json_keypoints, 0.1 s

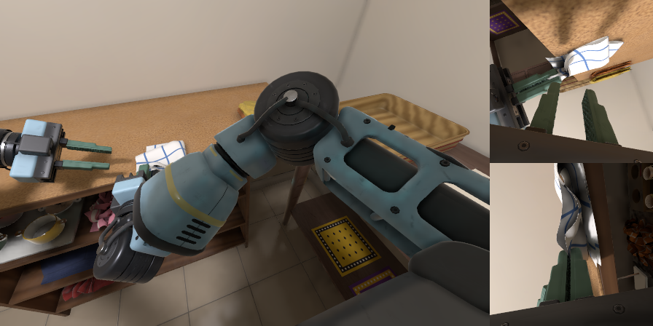R 579 103 877, 99 0 -12, -12 0 -99, 2. L 608 175 916, 5 -88 -48, 86 -20 47, 28. Base. Head -19 45. Camera 226 -27 1193, 67 -23 -70, -32 -95 0
{"right": {"points": [460.3, 102.6, 891.3, 580.8, 102.6, 888.0, 578.2, 102.7, 866.4]}, "left": {"points": [601.2, 280.5, 973.3, 628.3, 170.4, 927.2, 587.3, 180.0, 904.9]}, "base": [0.0, 0.0, 0.000], "head": [-0.329, 0.780]}

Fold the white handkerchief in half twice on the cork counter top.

{"right": {"points": [460.0, 102.5, 891.1, 580.3, 102.6, 886.8, 577.9, 102.7, 867.0]}, "left": {"points": [600.9, 276.4, 970.2, 627.9, 166.3, 924.1, 586.9, 175.9, 901.9]}, "base": [0.1, 0.2, 0.000], "head": [-0.326, 0.781]}
